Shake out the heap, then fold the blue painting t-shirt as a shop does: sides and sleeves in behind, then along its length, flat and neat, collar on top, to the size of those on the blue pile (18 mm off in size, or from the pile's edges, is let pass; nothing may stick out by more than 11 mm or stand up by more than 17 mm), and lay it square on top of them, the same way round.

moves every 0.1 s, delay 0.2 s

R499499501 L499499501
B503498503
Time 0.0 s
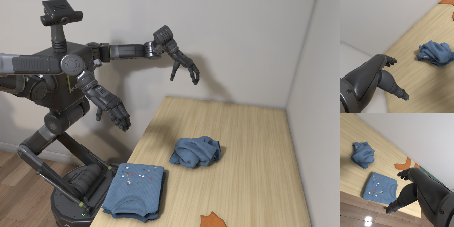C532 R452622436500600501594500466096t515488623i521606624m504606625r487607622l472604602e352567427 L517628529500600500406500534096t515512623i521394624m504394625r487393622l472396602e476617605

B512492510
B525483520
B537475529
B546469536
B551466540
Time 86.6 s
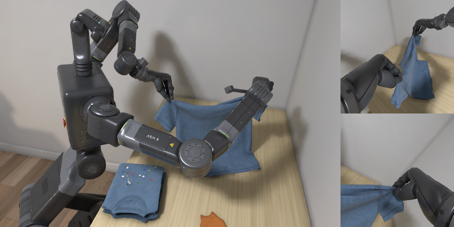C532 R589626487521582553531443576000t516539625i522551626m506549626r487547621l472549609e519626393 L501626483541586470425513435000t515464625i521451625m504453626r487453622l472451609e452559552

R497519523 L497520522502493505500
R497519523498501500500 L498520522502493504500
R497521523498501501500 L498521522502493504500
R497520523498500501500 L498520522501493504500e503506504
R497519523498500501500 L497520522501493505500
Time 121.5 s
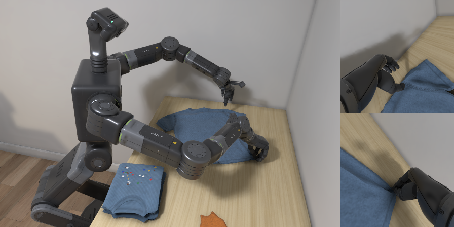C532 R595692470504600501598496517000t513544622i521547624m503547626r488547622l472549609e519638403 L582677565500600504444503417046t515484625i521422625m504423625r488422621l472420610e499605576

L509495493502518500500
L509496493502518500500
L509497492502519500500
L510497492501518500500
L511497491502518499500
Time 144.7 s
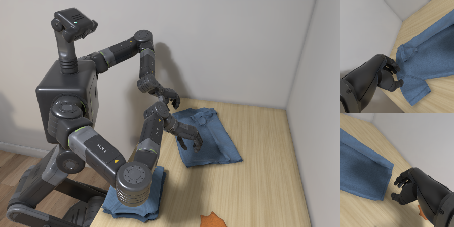C532 R519668456515599501599485507022t515528624i521565625m504566625r488566622l472568609e476635375 L501668532505597522412515455025t515473625i521433625m504433625r488433622l472431609e467599584

hold
hold
hold
hold
hold
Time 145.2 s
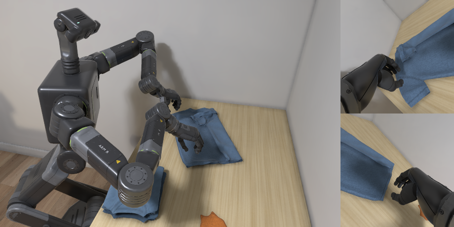C532 R522669456514599501599486507022t515528624i521565625m504566625r488566622l472568609e476635376 L503669532504598522412514455025t515473625i521433625m504433625r488433622l472431609e467599584

hold
hold
Ri500501500m500501500r500501500l500501500 L498499500r500499500l501499500
R497501502500500501500t500494500i500506500m500506500r500506500l500506500 L494501501498499500500t500506500i500494500m500494500r500494500l501494500
R496505504500499503500t500488500i500511500m500511500r500511500l500512500 L489505501496499501500t500510500i500490500m500490500r500490500l500489500
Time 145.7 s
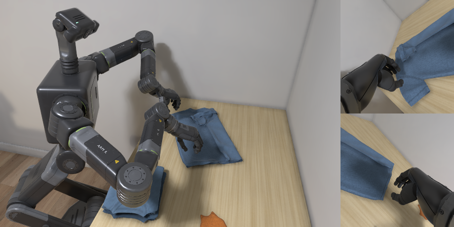C532 R521669456514599501599486507022t515528624i521565625m504566625r488566622l472568609e476635376 L503669532504598522412514455025t515473625i521433625m504433625r488433622l472431609e467599584

R494509507499498505500i500510500r500510500 L484509502493498501500t500509500i500491500m500491500
R493511509499498505500t500494500 L480511502490497501500
R492513509499498506500m500502500 L477513502489497502500l500499500
R492513509500498506500 L477513502490497502500
R493511508500498505500 L481510502492497502500
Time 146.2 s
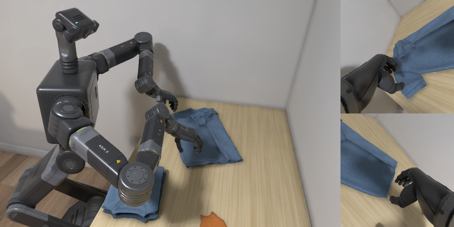C532 R519673458508600500599492509045t515517624i521577625m504576625r488577622l472580609e477636378 L497673532503599513413509451044t515483625i521423625m504423625r488423622l472420609e465602588

R495507505500498504500 L486507502494498501500
R497503502 L492503501
L496501500e499498501
hold
hold
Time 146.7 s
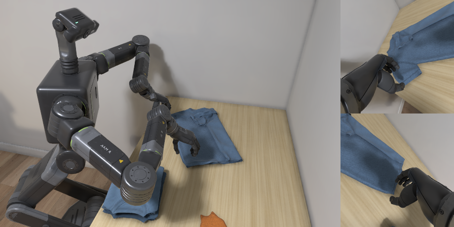C532 R516678461500600500599500512046t515516624i521577625m504577625r488578622l472580609e478638380 L489678532500600500415500447045t515483625i521423625m504423625r488423622l472420609e460607594

hold
R499502501 L499502500499499500500
R499505501 L499506499
R498509501 L498510499
R498512501 L498512499500499501500
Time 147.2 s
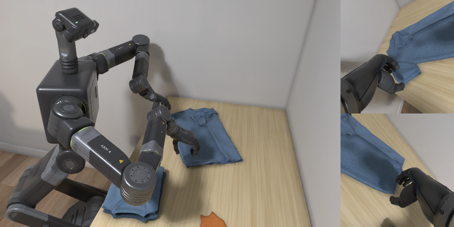C532 R516679461500600500599500512046t515516624i521577625m504577625r488578622l472580609e478638380 L489678532500600500415500447045t515483625i521423625m504423625r488423622l472420609e461607594

R498514501 L497515499
R498515501 L497516498500498500500
R498515501 L498516498499498500500
R498514501 L498514498
R498511501 L498511499e503505497
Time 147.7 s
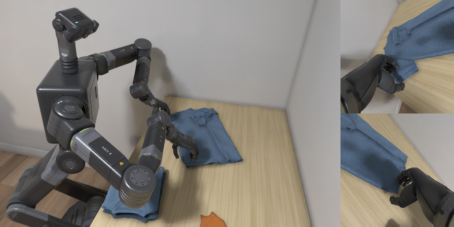C532 R516686462500600500599500512046t515516624i521577625m504577625r488578622l472580609e477642380 L488687531499600499417499445045t515483625i521423625m504423625r488423622l472420609e463613592

R498508501e501501501 L498507499500499500500
L499503499
hold
hold
hold
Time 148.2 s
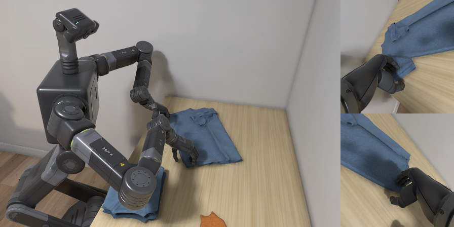C532 R515690462500600500599500512046t515516624i521577625m504577625r488578622l472580609e477643380 L488690531499600499417498444045t515483625i521423625m504423625r488423622l472420609e464615591

hold
R499500500 L499500500
R499501500 L499501500
R499502500 L499502500
R499503500 L499503500
R499503500 L499503500
R499503500 L499502500
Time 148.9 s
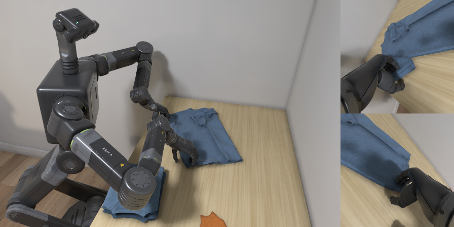C532 R515691462500600500599500512046t515516624i521577625m504577625r488578622l472580609e477644380 L488691531499600499417498444045t515483625i521423625m504423625r488423622l472420609e464615591

R500503500 L499502500
R499503500 L499503500
R499503500
R499503500 L499502500
R499503500
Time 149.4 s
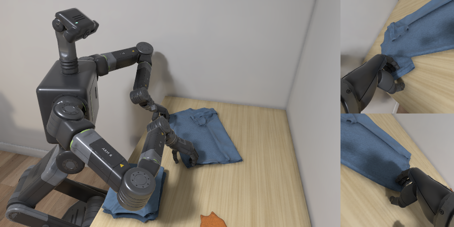C532 R515692462501600500599499512046t515516624i521577625m504577625r488578622l472580609e476645380 L488692531499600499417499444045t515483625i521423625m504423625r488423622l472420609e464616591

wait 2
R499503500t500506500i500496501m500496501r500495500l500496500 Lt500494500i500504501m500504501r500506500l500504500
R500503500i500496500 L500501501i500504500m500504500
R500503500i500495500m500495500r500495500l501496500 L500502501t500494500i500505500m500505500r500506500l500504500
R500503500t500505500i500494500m500495500r500494500l501496500 L500502501t500495500i500506500m500505500r500506500l500505500
Rt500504500m500495500r500494500l500496500 L500502501t500496500i500505500m500504500r500506500l500505500
R500503500t500504500i500495500m500496500r500494500l500496500 L500502501t500496500i500506500m500504500r500506500l500505500
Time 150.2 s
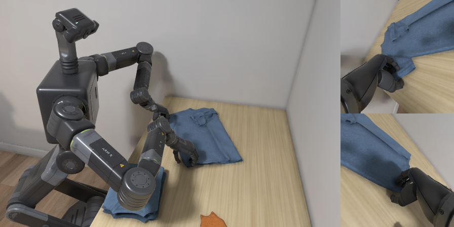C532 R516692462501600500599499512035t515522625i521573625m504572625r488571622l473575609e477645381 L488692531500600499417499444033t515476625i521428626m504428625r488430622l472426609e464616591

R500503500t500505500i500494500m500495500r500494500l500496500 L500502501t500495500i500506500m500505500r500506500l500505500
R500503500t500505500i500494500r500494500l500495500 Lt500495500i500506500r500506500l500505500
R500503500t500505500i500494500m500496501r500494500l500495500 L499502501t500495500i500506500m500504501r500506499l500506500
Rt500505500i500493500m500496501r500494500l500495500 L500502501t500495500i500506500m500504501r500506499l500506500
R500503499t500505500i500493500m500495500r500494500l500494500 Lt500495500i500506500m500505500r500506500l500506500
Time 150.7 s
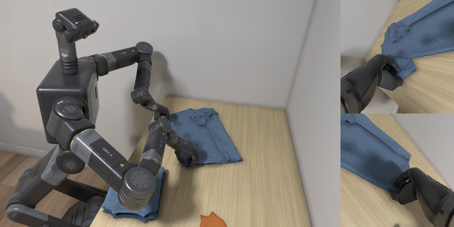C532 R517692463501600501599499512022t515529625i521567626m504566625r488562622l472568610e477645381 L489692532500600499417499444020t515470625i521435626m504434625r488439622l472433609e464616591

R500503499t500505500i500493500m500495500r500494500l500494500 L499502501t500495500i500507500m500506500l501506500
R500503499499500501500t500505500i500492499m500495500r500494500l500494500 L499502501t500495500i500507500m500505500r500505500l501506500
R500503500t500505500i500492499m500495500r500494499l500494500 L500502501t500494500i500507500m500505500r500506500l500506500
Rt500505500i500493500m500495500r500494499l500494500 L500502501t500494500i500507499m500505500r500506500l500506500
R500503500t500506500i500494500m500495500r500495500l500494500 Lt500493500i500508499m500505500r500505500l500506500
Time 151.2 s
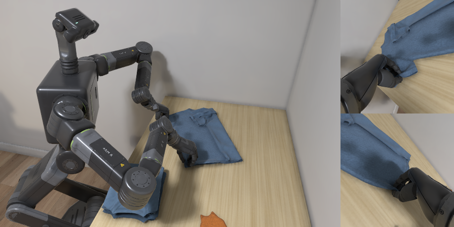C532 R518692463501600500599499512006t515536625i521557626m504558625r488553622l472559610e477644381 L490692532499600499417499444005t515463625i521443626m504442625r488447622l473443609e463616592

Rt500507499i500492498m500495500l500494500 L499502501t500492499i500504499m500506500l500505500
Rt500508499m500495500l501495500 Lt500497498m500506499
Rt500504499i500496499m500494500 Lt500497498m500507499
Rt500506498m500498499 Lt501487496i499508497m500503498
Rt502520493i499488496m500496498 Lt502472489i498514494m501505496
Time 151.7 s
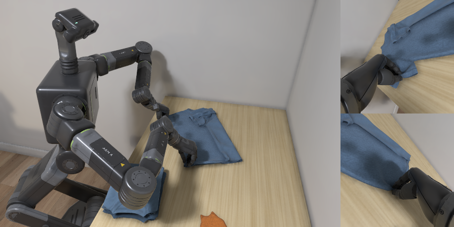C532 R519692463501600500599499512000t515537626i521553626m504552626r488547622l472550610e477644381 L490692532499600499417499444000t515462626i521447626m504448626r488453622l472451610e463616592

Rt504535485i498481492m501493496 Lt504460480i498521490m501508494
Rt505543477i497476488m501489494 Lt505458478i498523489m501510495
Li499524489m501510495
hold
hold
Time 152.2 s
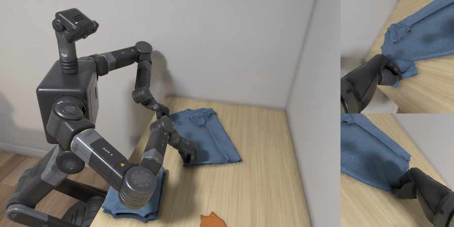C532 R519692463501600500599499512000t515540625i522551626m503551625r488547622l473549610e477644381 L490692532499600499417498444000t515459625i522446626m503450625r488453622l472451610e463616592

R499501500500500502500 L500498500500502501500
R499499500 L501494500500503502500
R501496500500500503500 L503489501499505503500
R502494500499499504500 L504484501499506503500
R503491501499499505500 L506480501499507503500
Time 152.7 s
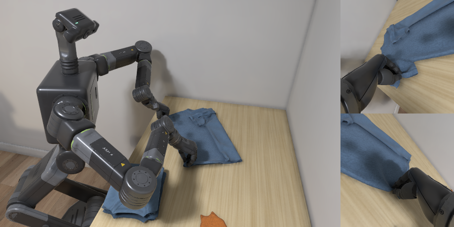C532 R519692463498600500599502512000t514540625i522551626m503550625r488547622l473549610e478644382 L491690532496600498415496447000t515457625i522446627m503450625r488453622l472451610e462614593

R504490501499500504500 L508479501500507503500
R506490501500500504500 L511480502500507503500e492482507
R507492501500500504500 L514482503499507503500
R507493501499500504500 L515483503499507503500
R508493501499500504500 L516485503499507503500
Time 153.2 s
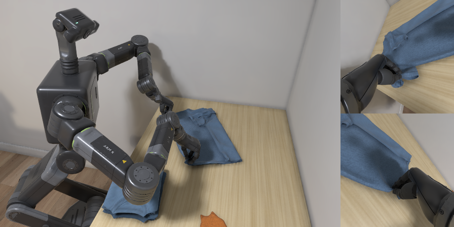C532 R521688463491600499599509513000t514540625i522551626m503550625r488547622l473549610e480642383 L495681533491600498410491457000t515456625i522445627m503450625r488453622l472451610e459608596

R509493501500500504500 L517486503500507503500
R509493502500500504500 L518487503500506503500
R509494501500499504500 L518488503499506502500
R509494501499499503500 L519490503499506502500
R509495501499500503500 L519491503500506502500
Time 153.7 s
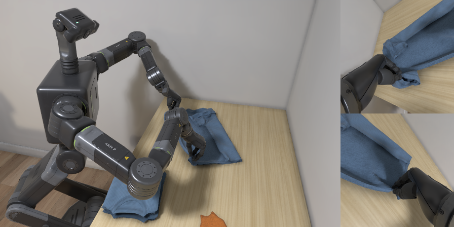C532 R526685464483599498598517513000t514540625i522551626m503550625r488547622l473549610e483639386 L504674535485599498406485469000t515456625i522445627m503450625r488453622l472451610e456603598

R509496502500500503500 L519492503500505502500
R510496501500500503500 L520493503499505502500e503495496
R510497501500500503500 L520495503499506502500
R511497502499500503500 L521496503500506502500
R510499501499500504500 L520499504500506503500
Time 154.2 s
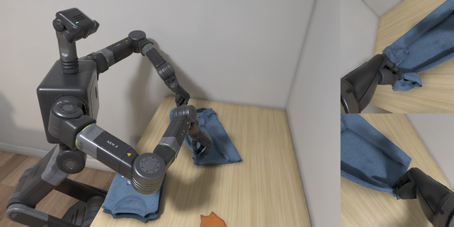C532 R530683464478598497597522513000t514541625i522551626m503550625r488547622l473549610e485638389 L514671536481598499404481477000t515456625i522444627m503450625r488453622l472451610e456602597

R510498501500500504500 L521499503499506503500
R510499501500500503500 L521499504499506502500
R511499501500500503500 L520500503499506502500
R510499502499499503500 L520501503500506502500m502509495
R510500501499500504500 L520503503500506503500
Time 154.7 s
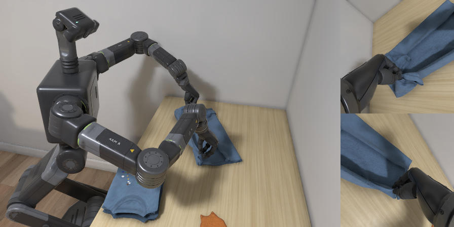C532 R536683465472596496595529513000t514541625i522552626m503550625r488547622l473549610e487637394 L525670538476597501404477488000t515455624i522444627m503450625r488453622l472451610e460602594

R510501501499500504500 L520505503499506503500
R510502501500500504500 L520507503499507503500
R509503501500500504500 L518508503500507502500
R509504501499500504500 L517511503500507502500e512508487
R509504501499499504500e506497513 L517513502499507503500e512509486
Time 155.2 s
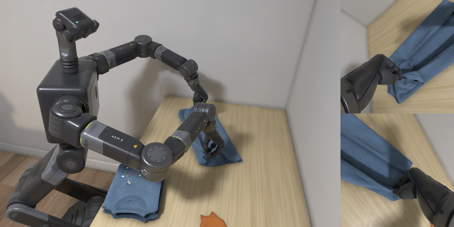C532 R541684466465593495592536514000t514541625i522552626m503550625r488547622l473549610e490636399 L535673540471596503404471499000t516455624i522444627m506449625r488453622l472451610e464606589

R507505501499499504500 L515515502499508504500
R506505500500500504500 L512516501499508503500
R503508501500500505500 L508517501500508503500
R503507500499500504500 L505517501500507503500
R501505500499500503500 L503513500500506502500
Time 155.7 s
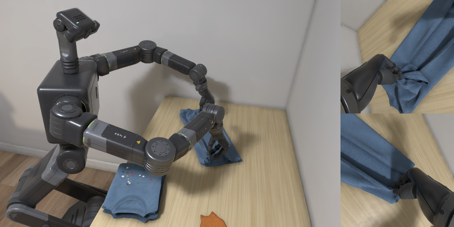C532 R545687466457590494589543514000t514541625i522552626m503550625r488547622l473549610e492635405 L543681541466594506407465512000t516455624i522444627m506449625r488453622l472451610e470611583

R500503500499500502500 L501510500499504501500
R499502500 L500505500
hold
R500499499500500500500
hold
